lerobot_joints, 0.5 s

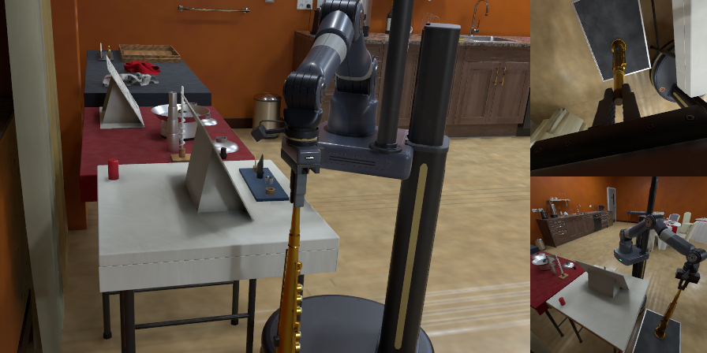R joints -89 66 38 0 75 57, 68 641 199, 0 0 -100, 53 -85 0, 13. Torso joints 590. Base. Camera -177 1749 638, 26 -91 -33, -96 -29 5
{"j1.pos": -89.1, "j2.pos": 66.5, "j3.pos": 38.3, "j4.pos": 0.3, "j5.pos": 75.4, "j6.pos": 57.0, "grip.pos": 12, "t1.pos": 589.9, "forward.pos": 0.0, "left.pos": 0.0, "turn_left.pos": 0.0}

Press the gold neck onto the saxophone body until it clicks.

{"j1.pos": -89.1, "j2.pos": 67.8, "j3.pos": 38.5, "j4.pos": 0.4, "j5.pos": 73.8, "j6.pos": 56.9, "grip.pos": 0, "t1.pos": 589.6, "forward.pos": -0.2, "left.pos": -0.1, "turn_left.pos": 0.0}
